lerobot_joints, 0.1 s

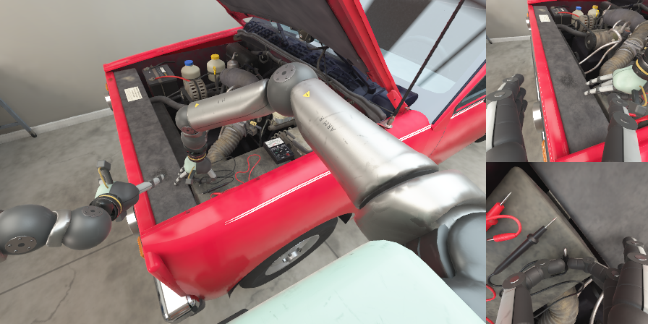R joints 94 11 -123 70 -56 14 94, 622 -84 1007, 4 6 -100, 52 85 7, 2, tips 0 -12 129, 23 89 140, 0 8 130, -23 89 139. L joints 94 48 -116 129 -22 -58 -148, 584 103 1167, 82 -24 -52, -28 -96 0, 126, tips 0 76 145, 23 -74 147, 0 -74 147, -23 -74 147. Torso joints 922. Base. Head -25 48. Camera 128 -32 1647, 60 -28 -74, -42 -91 0
{"right_j1.pos": 94.1, "right_j2.pos": 11.3, "right_j3.pos": -123.5, "right_j4.pos": 70.2, "right_j5.pos": -55.7, "right_j6.pos": 14.1, "right_j7.pos": 93.8, "right_grip.pos": 2, "right_thumb_x.pos": 0.0, "right_thumb_y.pos": -12.2, "right_thumb_z.pos": 128.5, "right_index_x.pos": 23.0, "right_index_y.pos": 88.8, "right_index_z.pos": 139.6, "right_middle_x.pos": 0.0, "right_middle_y.pos": 8.0, "right_middle_z.pos": 130.3, "right_ring_x.pos": -23.0, "right_ring_y.pos": 89.3, "right_ring_z.pos": 139.2, "left_j1.pos": 94.2, "left_j2.pos": 47.5, "left_j3.pos": -116.0, "left_j4.pos": 129.1, "left_j5.pos": -22.2, "left_j6.pos": -58.2, "left_j7.pos": -148.3, "left_grip.pos": 100, "left_thumb_x.pos": 0.0, "left_thumb_y.pos": 75.7, "left_thumb_z.pos": 144.9, "left_index_x.pos": 23.0, "left_index_y.pos": -74.0, "left_index_z.pos": 146.6, "left_middle_x.pos": 0.0, "left_middle_y.pos": -74.0, "left_middle_z.pos": 146.6, "left_ring_x.pos": -23.0, "left_ring_y.pos": -74.0, "left_ring_z.pos": 146.6, "t1.pos": 922.1, "forward.pos": 0.0, "left.pos": 0.0, "turn_left.pos": 0.0, "pan.pos": -25.0, "tilt.pos": 47.9}

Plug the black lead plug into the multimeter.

{"right_j1.pos": 95.6, "right_j2.pos": 12.0, "right_j3.pos": -122.6, "right_j4.pos": 71.7, "right_j5.pos": -56.9, "right_j6.pos": 14.4, "right_j7.pos": 94.1, "right_grip.pos": 0, "right_thumb_x.pos": 0.0, "right_thumb_y.pos": -9.4, "right_thumb_z.pos": 127.0, "right_index_x.pos": 23.0, "right_index_y.pos": 86.8, "right_index_z.pos": 140.8, "right_middle_x.pos": 0.0, "right_middle_y.pos": 3.1, "right_middle_z.pos": 127.9, "right_ring_x.pos": -23.0, "right_ring_y.pos": 86.6, "right_ring_z.pos": 140.8, "left_j1.pos": 94.1, "left_j2.pos": 47.5, "left_j3.pos": -115.9, "left_j4.pos": 129.2, "left_j5.pos": -22.3, "left_j6.pos": -58.3, "left_j7.pos": -148.2, "left_grip.pos": 100, "left_thumb_x.pos": 0.0, "left_thumb_y.pos": 75.7, "left_thumb_z.pos": 144.9, "left_index_x.pos": 23.0, "left_index_y.pos": -74.0, "left_index_z.pos": 146.6, "left_middle_x.pos": 0.0, "left_middle_y.pos": -74.0, "left_middle_z.pos": 146.6, "left_ring_x.pos": -23.0, "left_ring_y.pos": -74.0, "left_ring_z.pos": 146.6, "t1.pos": 922.2, "forward.pos": 0.0, "left.pos": 0.0, "turn_left.pos": 0.0, "pan.pos": -25.1, "tilt.pos": 47.9}
